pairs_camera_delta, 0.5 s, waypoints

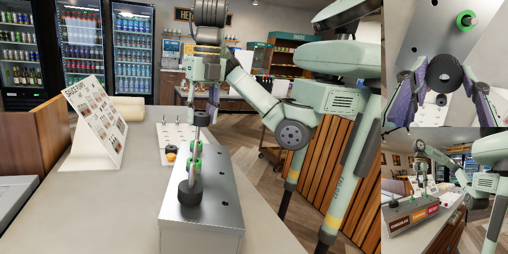R 27 -29 552, -8 94 34, -92 7 -39, 46. Base. Camera 397, 8 -94 -34

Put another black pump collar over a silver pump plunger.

position x=+6 y=+40 z=-91 rotation rx=+0.8 ry=-15.9 rz=-5.7 grip=-9 | base forward=+0 left=+0 turn_left=+0.0
